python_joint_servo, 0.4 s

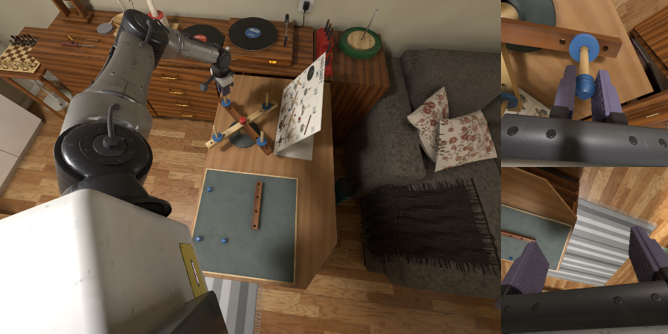R joints 89 46 -81 98 90 -98 52, 546 -251 513, 0 0 -100, 0 -100 0, 94. L joints 53 76 -98 59 109 -48 -11, 349 721 186, 0 0 -100, -23 97 0, 21. Torso joints 543. Base. Head 66 68. Camera 184 53 907, 16 35 -92, 91 -41 0
right.servo_j([1.553, 0.811, -1.420, 1.711, 1.577, -1.709, 0.900])
right.gripper.move(0.094)
left.servo_j([0.930, 1.333, -1.714, 1.023, 1.897, -0.845, -0.195])
left.gripper.move(0.021)
torso.move(0.543)
base.move(0.000, 0.000, 0.000)
head.move(1.151, 1.181)

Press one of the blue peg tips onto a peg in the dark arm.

left.servo_j([0.941, 1.348, -1.710, 1.043, 1.881, -0.857, -0.184])
left.gripper.move(0.000)
head.move(1.149, 1.181)
